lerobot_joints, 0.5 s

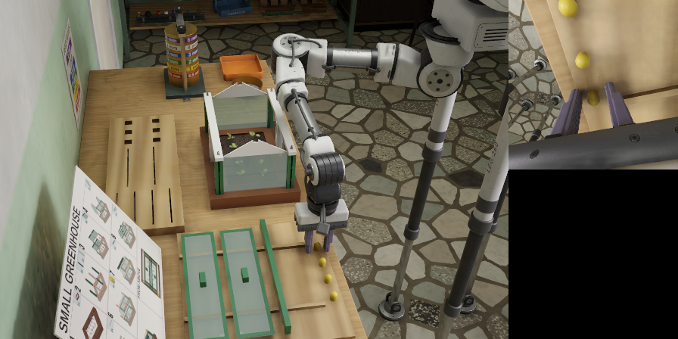R joints 22 93 -103 118 86 -77 7, 583 249 23, 0 0 -100, 100 -2 0, 32. Torso joints 639. Base. Camera 906 1211 1013, -14 -78 -61, -99 17 1
{"j1.pos": 22.0, "j2.pos": 92.8, "j3.pos": -103.2, "j4.pos": 118.5, "j5.pos": 85.9, "j6.pos": -77.0, "j7.pos": 7.5, "grip.pos": 29, "t1.pos": 638.8, "forward.pos": 0.0, "left.pos": 0.0, "turn_left.pos": 0.0}

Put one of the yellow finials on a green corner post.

{"j1.pos": 22.1, "j2.pos": 92.8, "j3.pos": -103.1, "j4.pos": 118.5, "j5.pos": 85.9, "j6.pos": -77.0, "j7.pos": 7.5, "grip.pos": 0, "t1.pos": 638.8, "forward.pos": 0.0, "left.pos": 0.0, "turn_left.pos": 0.0}
